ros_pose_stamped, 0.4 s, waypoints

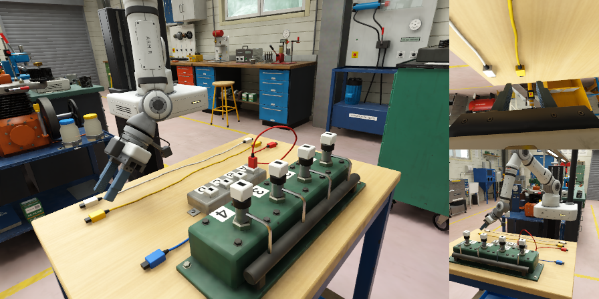R 462 -407 62, -1 -69 -72, 100 -2 1, 46. Base. Camera 1015 -578 357, -65 66 -38, 72 69 -5
pose: {position: {x: 0.4620, y: -0.4069, z: 0.0620}, orientation: {x: 0.664, y: 0.649, z: -0.265, w: 0.262}}
gripper: {position: 0.0458}
base: {forward: 0.0000, left: 0.0000, turn_left: 0.000}

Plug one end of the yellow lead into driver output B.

pose: {position: {x: 0.4544, y: -0.4248, z: 0.0382}, orientation: {x: 0.653, y: 0.638, z: -0.289, w: 0.289}}
base: {forward: 0.0000, left: -0.0001, turn_left: 0.000}
